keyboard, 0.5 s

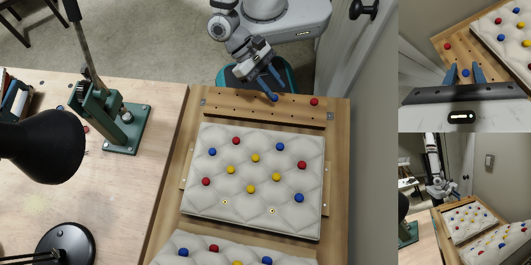R 96 694 451, 56 65 -51, -68 1 -74, 34. Camera 738, -15 89 43, 99 16 0

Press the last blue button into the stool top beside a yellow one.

> f22 w1
